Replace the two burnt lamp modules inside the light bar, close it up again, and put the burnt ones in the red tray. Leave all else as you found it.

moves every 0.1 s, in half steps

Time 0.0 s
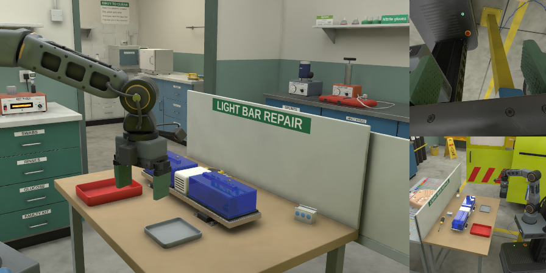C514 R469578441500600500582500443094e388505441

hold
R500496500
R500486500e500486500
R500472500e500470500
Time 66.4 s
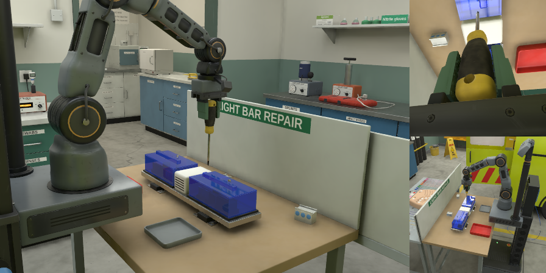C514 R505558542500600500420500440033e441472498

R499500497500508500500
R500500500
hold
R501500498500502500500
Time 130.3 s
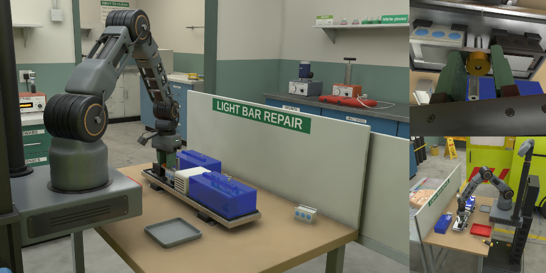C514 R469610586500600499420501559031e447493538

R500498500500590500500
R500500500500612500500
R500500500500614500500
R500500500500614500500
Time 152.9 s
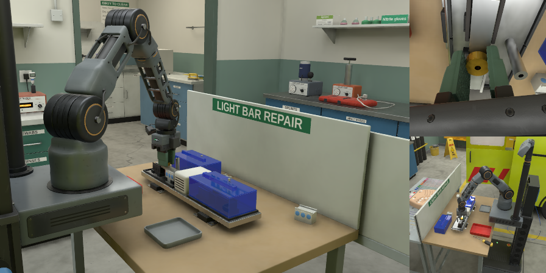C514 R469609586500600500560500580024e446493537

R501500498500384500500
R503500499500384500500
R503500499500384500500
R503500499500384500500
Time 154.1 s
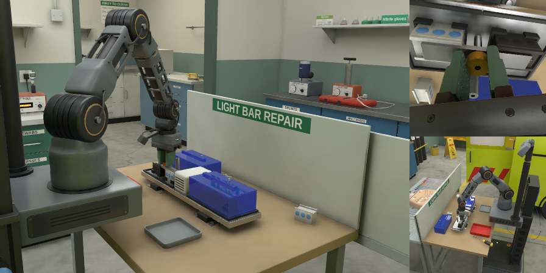C514 R469609586500600499419500558024e446493537

R500490500
hold
hold
hold
R500492500
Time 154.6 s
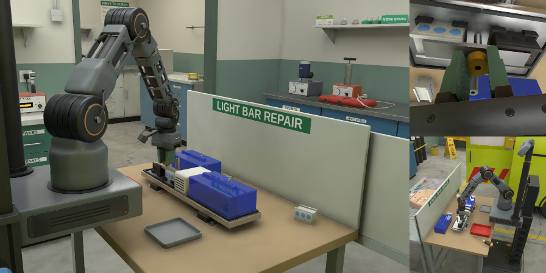C514 R469607586500600499419500558024e446492537

R499484502
R492482509
R481484523
R462488547500502500500
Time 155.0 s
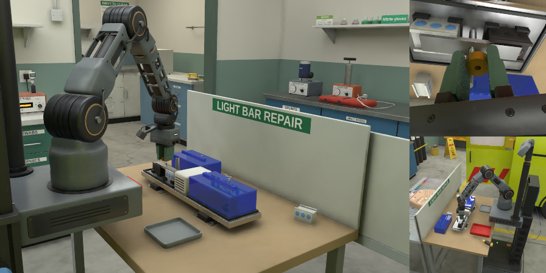C514 R467604588500600500419500559024e444491536

R445494567500504500500
R429510585500516500500
R421528595500534500500
R424552594502556501500
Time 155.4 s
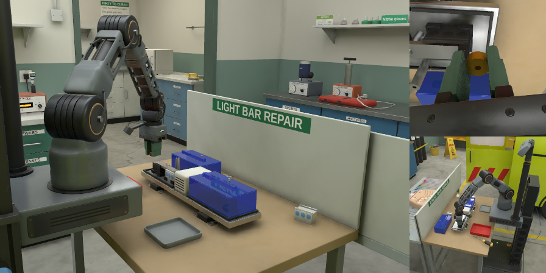C514 R455605602500600499424501565024e438498545

R433570583502574501500
R447578564502576501500
R463576545502570501500
R480558525502552501500
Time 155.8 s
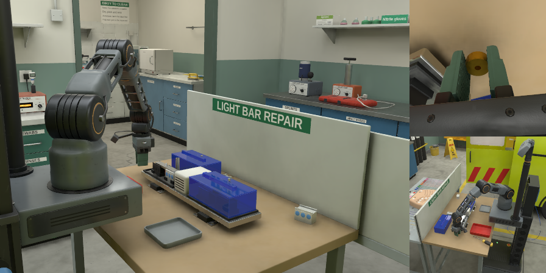C514 R441621620500600499471501596024e432515557

R491540511500532500500
R499530502500516500500
R500526500
R502516501
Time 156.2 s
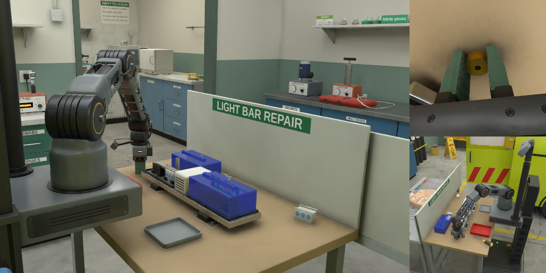C514 R440629621500600499486501599024e432521559

hold
hold
R500500500
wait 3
R500500500500500500513
hold
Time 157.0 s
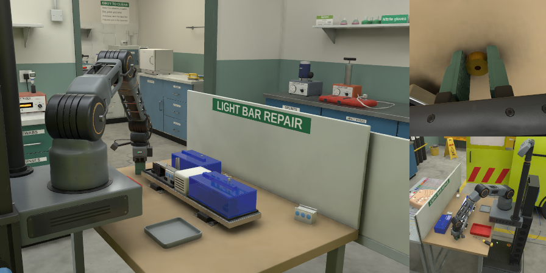C514 R440629621500600499486501599024e432522560

hold
hold
hold
hold
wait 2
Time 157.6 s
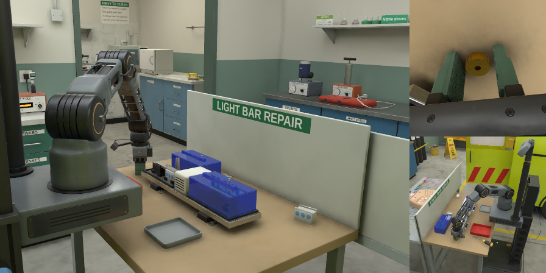C514 R440629621500600499486501599037e432522560

R501486498
R502470497500502500492
R505454496500518500500
R510444487500540500500
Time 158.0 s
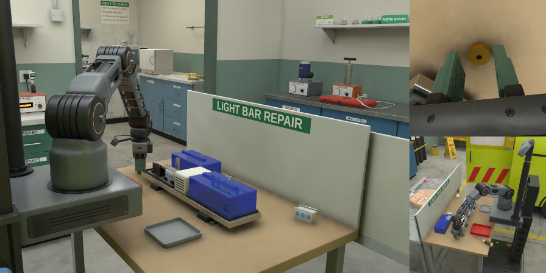C514 R440624621500600499491501600036e432517558

R527424467500570500500
R547412442500592500500
R568424420500602500500
R580448404500600500500
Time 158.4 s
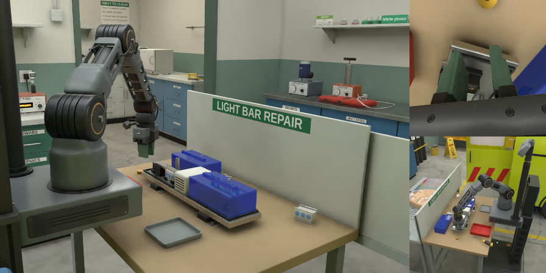C514 R447609612500600500542500591029e436501548

R587474396498578499500
R585490395498552499500
R572504413497526501500
R552510438
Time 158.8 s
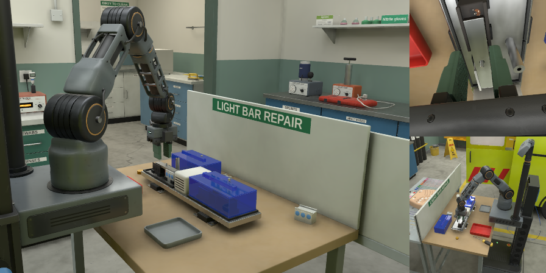C514 R466604589500600500581500558029e444491536

R527508467
hold
R501500498
hold
